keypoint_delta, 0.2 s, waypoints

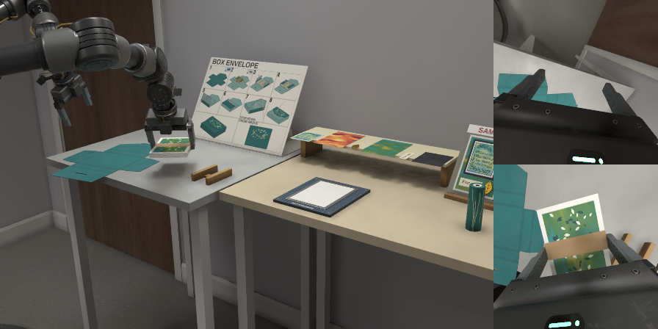R -233 491 1626, 4 91 42, 100 0 -9, 107. L -590 455 1922, 14 93 35, 43 -37 82, 110. Base. Camera 576, -1 33 95, 100 3 0

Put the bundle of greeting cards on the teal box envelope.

R478503519491500478471500521 L501500500500501499499501499 B500500500
